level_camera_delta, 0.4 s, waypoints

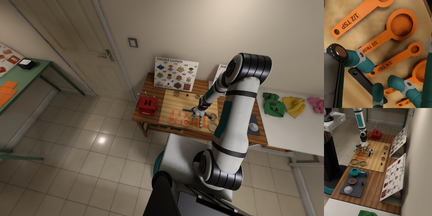R 313 897 398, 3 100 1, -98 3 17, 29, tips 0 -23 132, 110 -35 132, 13 19 133, -13 18 132, -113 -36 129. Base. Camera 963, 0 88 47, 100 0 0

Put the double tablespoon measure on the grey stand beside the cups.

R418514501499501502500t500501500i504498496m500500500r501499500l500500500 B500500500
